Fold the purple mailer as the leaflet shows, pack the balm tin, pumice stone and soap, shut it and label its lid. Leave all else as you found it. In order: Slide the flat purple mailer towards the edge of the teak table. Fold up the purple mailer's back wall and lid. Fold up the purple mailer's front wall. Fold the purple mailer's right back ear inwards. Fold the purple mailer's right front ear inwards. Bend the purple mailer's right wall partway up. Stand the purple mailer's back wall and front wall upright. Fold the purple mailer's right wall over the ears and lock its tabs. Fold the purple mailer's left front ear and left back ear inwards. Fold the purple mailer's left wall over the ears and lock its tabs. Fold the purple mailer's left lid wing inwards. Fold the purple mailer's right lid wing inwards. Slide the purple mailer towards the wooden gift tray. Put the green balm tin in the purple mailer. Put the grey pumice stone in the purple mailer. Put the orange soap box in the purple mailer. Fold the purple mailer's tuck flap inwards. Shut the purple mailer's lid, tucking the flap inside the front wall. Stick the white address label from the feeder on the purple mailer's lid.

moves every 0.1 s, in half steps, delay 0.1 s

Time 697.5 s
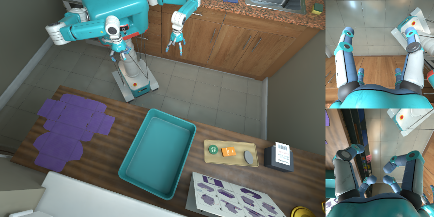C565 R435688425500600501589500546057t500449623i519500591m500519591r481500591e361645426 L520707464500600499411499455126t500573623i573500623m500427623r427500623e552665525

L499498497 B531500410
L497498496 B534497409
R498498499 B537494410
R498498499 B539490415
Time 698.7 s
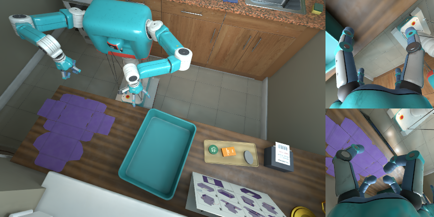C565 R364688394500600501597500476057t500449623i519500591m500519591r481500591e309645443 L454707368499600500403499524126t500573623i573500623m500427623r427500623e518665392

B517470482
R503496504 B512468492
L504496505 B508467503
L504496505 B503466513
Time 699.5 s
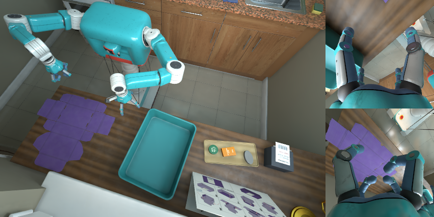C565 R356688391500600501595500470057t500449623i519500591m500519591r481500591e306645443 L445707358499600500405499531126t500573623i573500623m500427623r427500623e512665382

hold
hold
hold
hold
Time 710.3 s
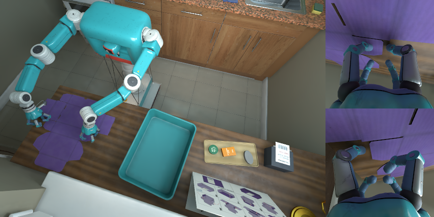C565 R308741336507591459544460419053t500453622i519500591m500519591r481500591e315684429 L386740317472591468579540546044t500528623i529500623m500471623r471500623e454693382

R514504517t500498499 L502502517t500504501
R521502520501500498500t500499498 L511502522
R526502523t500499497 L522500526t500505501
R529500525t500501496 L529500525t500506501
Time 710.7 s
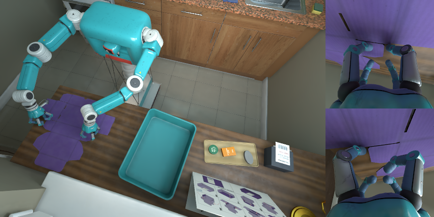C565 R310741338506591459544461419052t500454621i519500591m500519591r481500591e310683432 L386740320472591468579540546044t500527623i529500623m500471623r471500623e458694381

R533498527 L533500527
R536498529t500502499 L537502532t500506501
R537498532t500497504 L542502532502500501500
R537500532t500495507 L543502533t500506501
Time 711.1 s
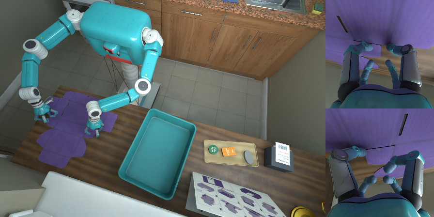C565 R317742344506591459543461419050t500456617i519500591m500519591r481500591e304682437 L392740325472591468579540546045t500528623i529500623m500471623r471500623e470698379

R537502532t500492508 L542500532
R539506533t500489507 L542500532
R539508533t500482503 L542502532t500506501
R541508534t500478499 L542502532
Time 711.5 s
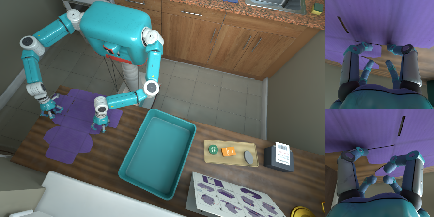C565 R326740351506591459544460419047t500459625i519500591m500519591r481500591e299679441 L402740333472590468579541546046t500530623i529500623m500471623r471500623e484702379

R540510536t500479495 L542502532
R538508535t500482495 L542502532t500506502
R535506535 L542502532
R538504535t500487497 L541502534
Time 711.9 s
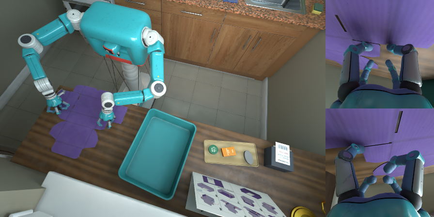C565 R334740357506591459544461419058t500448622i519500591m500519591r481500591e298678442 L409740339472590468579541546046t500530623i529500623m500471623r471500623e491704379

R536504531t500487497 L540502531
R533502527 L535502528
R527502522 L529502525
R522502519t500495499 L525502521
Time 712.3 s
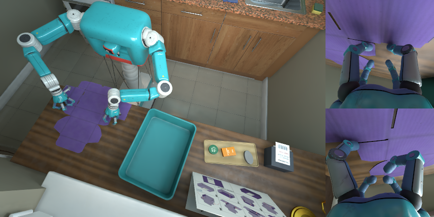C565 R341739363507591460544461419068t500438619i519500591m500519591r481500591e297677443 L416740345472590468579541546046t500529623i529500623m500471623r471500623e500705381

R516502513 L517502514
L510502508
hold
Rt500498500
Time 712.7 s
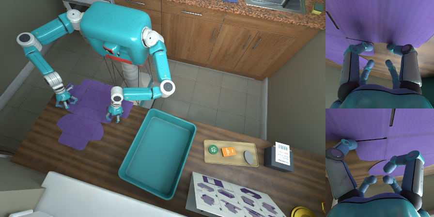C565 R344739366507591460544461419071t500435618i519500591m500519591r481500591e296677444 L420740347472591468579541546046t500529623i529500623m500471623r471500623e504706382

hold
R491490495496500498500t500499500 L499486511
R473470483494500494500 L491458525499504497500
R457458474490500490500 L478450548496512495500t500502500
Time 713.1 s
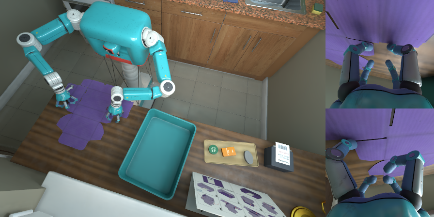C565 R344739366507591460544461419072t500435618i519500591m500519591r481500591e296677444 L420739348472591469579540546048t500532624i529500623m500471623r471500623e504705382

R454466475486500483500 L468472576495516493500t500496499
R456480476483500481500 L462494593496518491500
R459486475481500480500 L459500600498518492500t500496499
R463488475481498480500 L459498600497518494500
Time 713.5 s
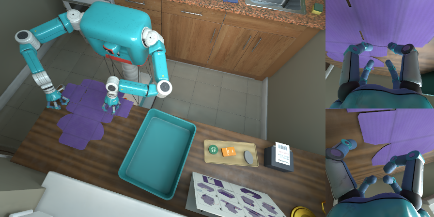C565 R333732359518585450538447424072t500435618i519500591m500519591r481500591e290679451 L412734365473591469586537534047t500531624i529500623m500471623r471500623e495704380

R468490476483494481500 L461498600496518491500
R473494474482490483500 L461500600496518491500
R481498472483486486500 L460500599498518492500e429486496
R488502473483484489500 L460500599498518492500e426468494
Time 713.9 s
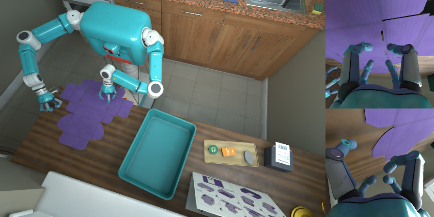C565 R327731353531574441533433434072t500435618i519500591m500519591r481500591e289685453 L404734387475592470592532521046t500530623i529500623m500471623r471500623e481704379

R490502472483484489500 L463502596498518492500e420456497
R492504473483482489500 L470512579497516494500e434476505
R494506474482482490500 L482530549497510496500e460504510
R497506473482480490500 L492540523
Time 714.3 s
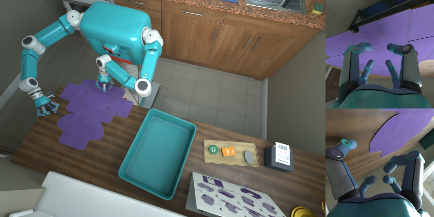C565 R325732347543565438534424445072t500435618i519500591m500519591r481500591e291691452 L397736403476593470596528510046t500530623i529500623m500471623r471500623e469698379

R497506473484480491500 L497544510
R497504480488486493500 L500532504
L502514501
R500500500498498499500
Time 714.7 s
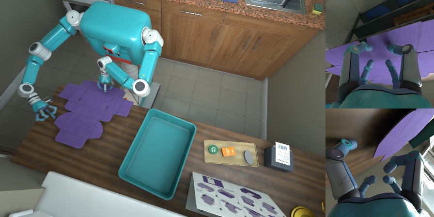C565 R325733342555555437535416458071t500435618i519500591m500519591r481500591e297699448 L396744406476593471596527509046t500529623i529500623m500471623r471500623e467703381

L500498500
hold
hold
hold
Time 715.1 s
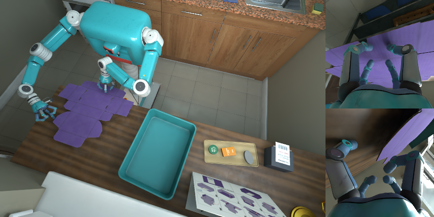C565 R325733341556554437535416459070t500436618i519500591m500519591r481500591e297699447 L396745406476593471596527509045t500529623i529500623m500471623r471500623e467703381

hold
Rt500499500 L500500500
hold
hold
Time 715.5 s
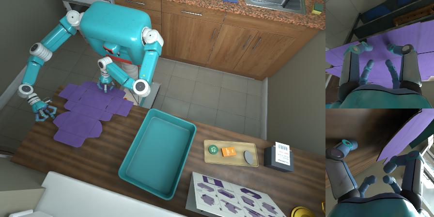C565 R325733341556554437535416459070t500436618i519500591m500519591r481500591e297699447 L396745406476593471596527509045t500529623i529500623m500471623r471500623e467703381

Lt500501501
hold
Rt500506503
Rt500523504 Lt500501500
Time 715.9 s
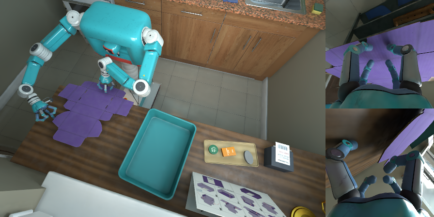C565 R325733341556554437535416459070t500437618i519500591m500519591r481500591e297699447 L396745406476593471596527509046t500529624i529500623m500471623r471500623e467703381

Rt500531502
Rt500515502
Rt500498501
Rt500488501
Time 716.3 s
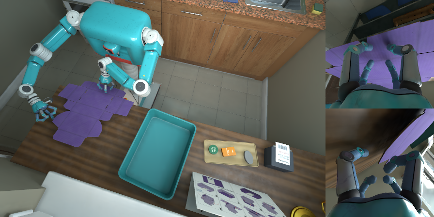C565 R325734341556554437535416459044t500462622i519500591m500519591r481500591e297700447 L396745406476593471596527509046t500530623i529500623m500471623r471500623e467703381

Rt500490500
Rt500494500
hold
Rt500499500
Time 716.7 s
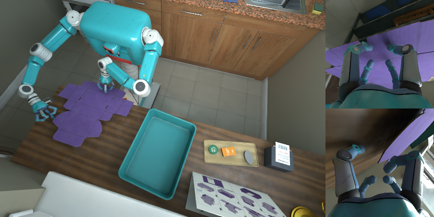C565 R325733341556554437535416459057t500449623i519500591m500519591r481500591e297700447 L396745406476593471596527509046t500530623i529500623m500471623r471500623e467703381

hold
hold
R521496495496498498500
R542494489494496494500
R555496487492496493500 Lt500501500
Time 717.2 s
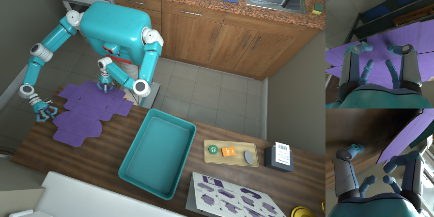C565 R328733341557552437534415460057t500449623i519500591m500519591r481500591e298700447 L396745406476593471596527509046t500530623i529500623m500471623r471500623e467703381

R553494486492496493500
R551492487490494492500
R548490488490494492500e518510487 L500494500
R535490494492494493500 L500482500
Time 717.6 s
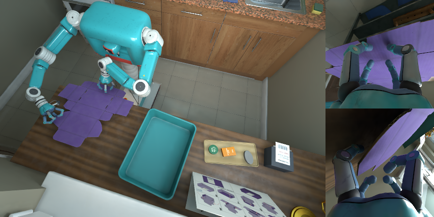C565 R340732337563544436531410468057t500449623i519500591m500519591r481500591e303704443 L396745406476593471596527509046t500530623i529500623m500471623r471500623e467703381

R519488499494494494500t500502500 L500466500500502500500
R506492501 L497458496497502501500
R504494502499500497500t500506498 L495458488493500505500t500499500
R501496503t500504497 L492470477487500511500
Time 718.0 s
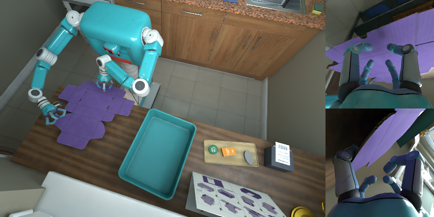C565 R343731337566541437529409471055t500451622i519500591m500519591r481500591e304705443 L395737405475592469595529507046t500530623i529500623m500471623r471500623e467699380

Rt500502497 L488484468482500515500
Rt500502496 L486494463479500518500
Rt500503497 L484496462477500517500
Rt500504498 L484498462477500517500
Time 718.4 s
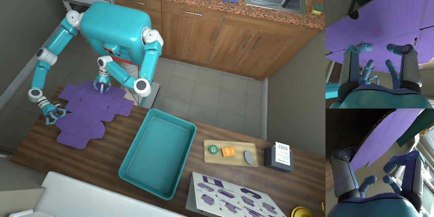C565 R343731337566541437528409471051t500455618i519500591m500519591r481500591e304705443 L392735398465584458592540503046t500529623i529500623m500471623r471500623e469698379

Rt500502501 L484496462477500517500
Rt500500504 L486496463477500517500
Rt500496506 L486498463479500518500
Rt500492507 L486502463479500518500
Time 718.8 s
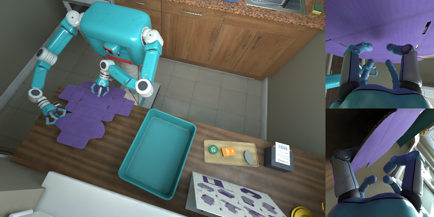C565 R342731337566541437528409471051t500456621i519500591m500519591r481500591e304705443 L388735388454569443585552495045t500529623i529500623m500471623r471500623e473699378

Rt500490505 L487508465480500516500
Rt500492502 L491516479487500511500
Rt500497498 L497522494e504510502
Rt500493495 L499524502
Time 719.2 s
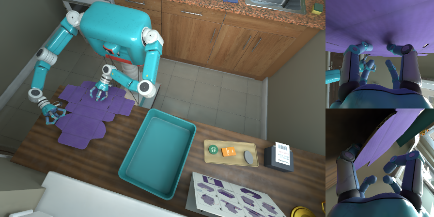C565 R342731337566541437528409471061t500445625i519500591m500519591r481500591e304705443 L386738382449559437581558489044t500528623i529500623m500471623r471500623e475702379

Rt500488494 L499524502
L501520503t500503501
L502516501501500498500i504500501
Lt500506502
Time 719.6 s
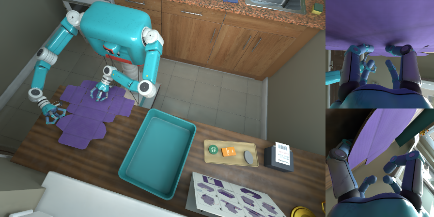C565 R343731337566541437528409471073t500434619i519500591m500519591r481500591e304705443 L386739383448558437580559489042t500526622i526500622m500471623r471500623e475703379

Lt500507502i506500502
Rt500499499 Lt500508502i507500502
Rt500501499
Rt500502499 Lt500509503i508500502
R499496497t500503499 Lt500510503i509500502
Lt500511503i510500502
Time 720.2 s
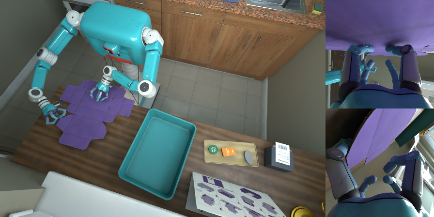C565 R343731337566541437528409471072t500434618i519500591m500519591r481500591e304705443 L386739383448558437580559488042t500526622i526500622m500471623r471500623e475703379

Lt500512503
Li511500503
Lt500513503i512500503
R504490500495494497500 Lt500514503i513500503
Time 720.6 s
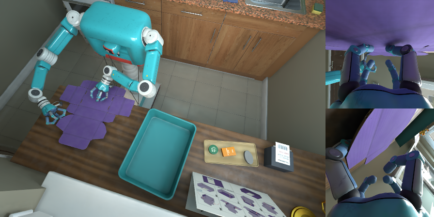C565 R343731337566540437528409471071t500435617i519500591m500519591r481500591e304705443 L386739383448558437580559488042t500526622i526500622m500471623r471500623e475703379

R512474502490486490500 Lt500515503
R515458506485480482500 Li514500503
R515444510484478480500 Lt500516504i515500503
R513434518484478480500 Lt500516503
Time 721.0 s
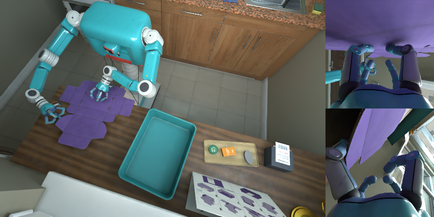C565 R345725338575529441523404481072t500434617i519500591m500519591r481500591e306707442 L386739382449558437580559488043t500527622i526500623m500471623r471500623e475702379

R512420527486476481500 Lt500517503i516500502
R510416540489476483500 Lt500517503i516500502
R512414552493478487500e469484519 Lt500518503i517500502
R516424566497482494500 Li517500502
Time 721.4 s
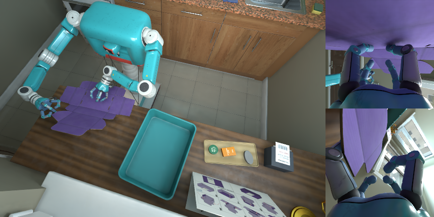C565 R347709345587514453512401493073t500433617i519500591m500519591r481500591e306706441 L385739382449557436580559488043t500527622i527500623m500471623r471500623e475702379

R519434577499486497500 Lt500518503i518500502
R524450586501490498500 Lt500519503i518500502
R528464591 Li518500502
R532478595500498500500e451506573 Li519500502
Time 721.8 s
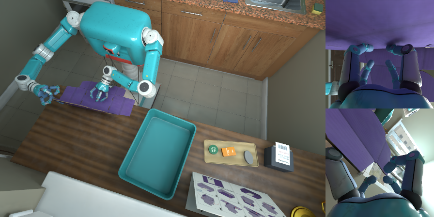C565 R351696362591512460511401495073t500434617i519500591m500519591r481500591e296705451 L385739382448557436580559488044t500528622i528500623m500471623r471500623e475702379

R533490598e454502575
R533504598500500500500
R532516595501504498500 Li519500502
R524514564501504498500
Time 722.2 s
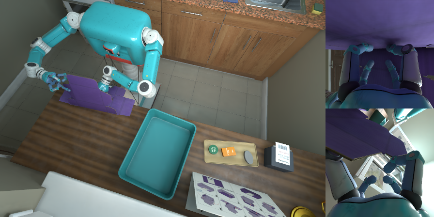C565 R358695382591512459511401495071t500435617i519500591m500519591r481500591e286706467 L385739382448557436580559488044t500528622i528500623m500471623r471500623e475702379

R506500510 Li520500502
R487488457500496500500 Lt500518503
R474484418500494500500e528490429
R468490400t500501500e536486417
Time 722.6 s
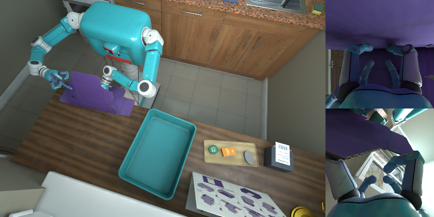C565 R358695381591512459511401495070t500436617i519500591m500519591r481500591e285707471 L385739382448557436580559488045t500529622i529500623m500471623r471500623e475702379

R466500395t500503500e543488417
R464514400500502500500t500504500e549492424 Li520500502
R458528406500504500500t500505499e549492436
R441532433500506500500
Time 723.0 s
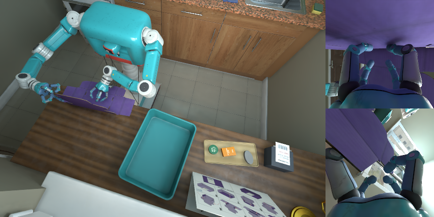C565 R349698357591512460511401495066t500440617i519500591m500519591r481500591e297704450 L385739382448557436580559488045t500529622i529500623m500471623r471500623e475702379

R416526470500506500500 Lt500517503
R399514502500506500500t500501500 L506498489
R394506522 L509462471i521500502
R418498526 L508448465i517500502
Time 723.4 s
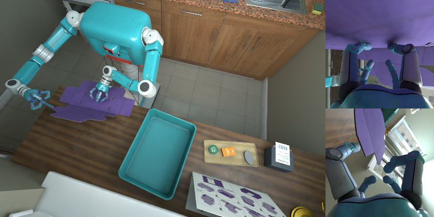C565 R329702355590512457511401495064t500442617i519500591m500519591r481500591e297702448 L386736379449559437581558489057t500540625i542500625m500471623r471500623e477700378

R460496515 L503462481t500490498i488500498m500508498r508500498
R493496505 L502486496t500470492i461500489m500524490r524500490
Lt500459482i446500473m500538476r538500476
Lt500498500i499500500m500492502r492500502
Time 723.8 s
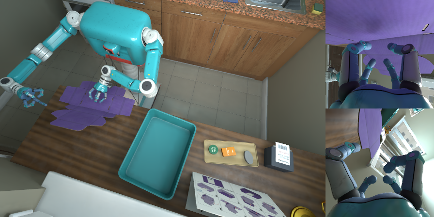C565 R324702357589512457511401495064t500442617i519500591m500519591r481500591e296701449 L387732377449559437581558489028t500525622i524500621m500484619r484500619e478697377

R501498503 Li515500506 B497500505
B488500518
B479500533
R506494506 L505494507 B476500539
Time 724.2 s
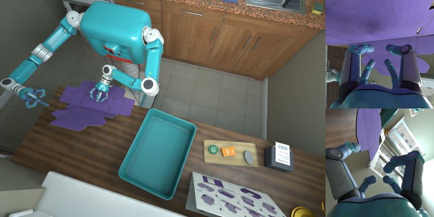C565 R330702358591512461511401495064t500442617i519500591m500519591r481500591e298702449 L392732380452559435581558492044t500529623i528500623m500472623r472500623e484697384

B482502533
B492503520
R497502496
R496498503 L497500501
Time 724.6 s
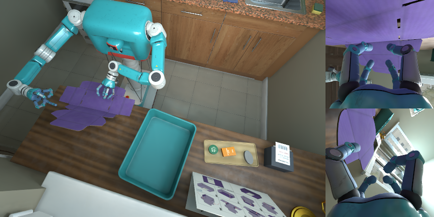C565 R339702357593512466511401496064t500442617i519500591m500519591r481500591e302702447 L400732383456559432581558497046t500530624i529500623m500471623r470500623e490697392

L500496504
hold
hold
L500498500
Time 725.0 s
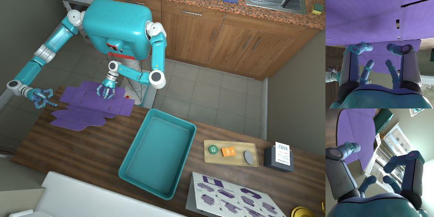C565 R339702357593512466511401496064t500442617i519500591m500519591r481500591e302702446 L400732383456559432581558497046t500530624i529500623m500470623r470500623e491697393

hold
hold
R503502527504506509500 L495496497512500502500 B500500500
R509508555511514517500 L489496492525500505500
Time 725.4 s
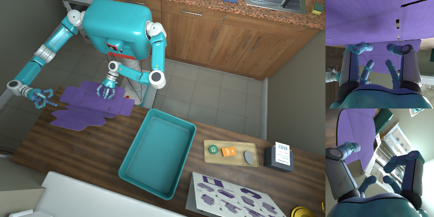C565 R339702357593513466512401495064t500442617i519500591m500519591r481500591e302702446 L400732383456559433581558498046t500530624i529500623m500470623r470500623e491697393

R511510575514518521500 L487496491531498506500
R514512578515520522500 L486498488534498505500
R516514579516520525500e439462590 L485498485537500504500
R517512582518518526500e447440580 L484496487538500505500
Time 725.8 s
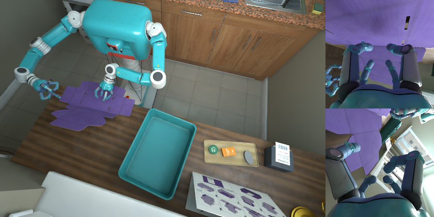C565 R341706372584531455526405482064t500442617i519500591m500519591r481500591e289703464 L397732380454572448579560513046t500530624i530500623m500470623r470500623e492696393

R517512585518518526500 L484496487537498507500
R518514583516520525500 L484500487537498507500
R519514581516520525500 L484500487537500507500
R523514579517520523500 L484498487537500507500
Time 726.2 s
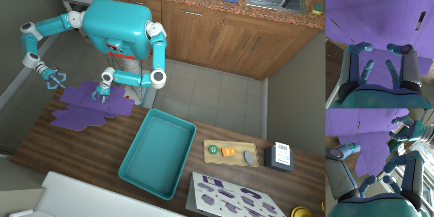C565 R344710390569552449539414466064t500442617i519500591m500519591r481500591e279689481 L393732378451582470576557530046t500530624i530500623m500470623r470500623e492696393

R532520570519520524500 L484498487537500507500
R547526560520522522500 L484500487538500505500
R563530548519526520500 L484502487538498505500
R577536535519528515500 L483504486536498506500
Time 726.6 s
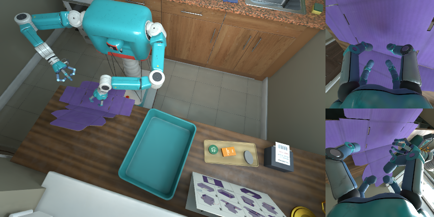C565 R354716405548571448546430446064t500442617i519500591m500519591r481500591e277677484 L389733375447584497573548548046t500530624i530500623m500470623r470500623e487698393

R587540525517528514500 L484512487534498505500
R591542520517530514500 L488524489529500505500
R592544523515528510500 L492534493519500503500
R589550526510522508500 L498540499
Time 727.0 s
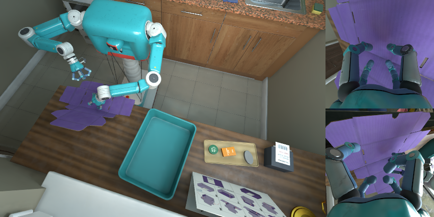C565 R371725410532580450541441431064t500442617i519500591m500519591r481500591e284685466 L386737373444582514572540557046t500530624i530500623m500470623r470500623e483701394

R575560525506514506500 L501532503
R564574521504510502500 L501520503
R542574494 L500518500t500503501
R522558452e525532488 Lt500504501
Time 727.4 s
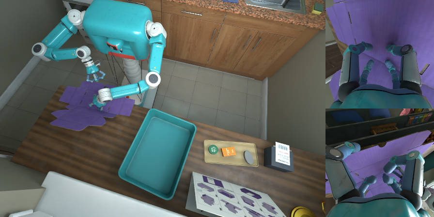C565 R386739415525583451536445425064t500442617i519500591m500519591r481500591e300700448 L386740373443581515571540558043t500527622i530500623m500470623r473500622e482703395

R506534444 Lr496500502
R501512469 L500516500500500500500t500505502
R499502493 Lt500506502r495500502
Lt500507503r494500503
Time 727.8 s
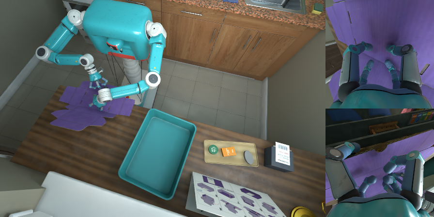C565 R388746406525583451536445425064t500442617i519500591m500519591r481500591e304704446 L386740373443581515571540558043t500527622i530500623m500470623r473500622e482703395

Lr493500503
Lt500508503
R500494500 Lt500509503r492500503
R498472499 Lr491500503
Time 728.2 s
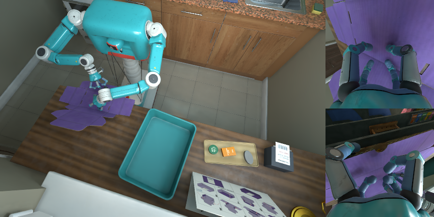C565 R388746406525583451536445425064t500442617i519500591m500519591r481500591e303704446 L386740373443581515571540558043t500527622i530500623m500470623r473500622e482703395

R498450499 Lt500510503
R497440494 Lt500511503r490500503
R498440487t500501500 Lr489500503
R495442477 Lt500512503
